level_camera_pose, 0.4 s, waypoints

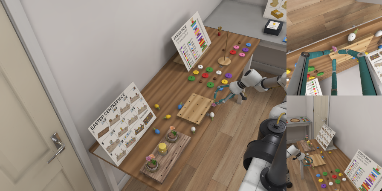R 352 1331 1240, -57 80 19, -82 -53 -20, 33, tips 0 -23 200, 20 11 199, -19 11 199. Base. Camera 1388, -7 70 71, 100 10 0
R588833560443580519418447480033t500500500i500500500m500500500 B500500500

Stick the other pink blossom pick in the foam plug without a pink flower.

R585840559444580521417447483033
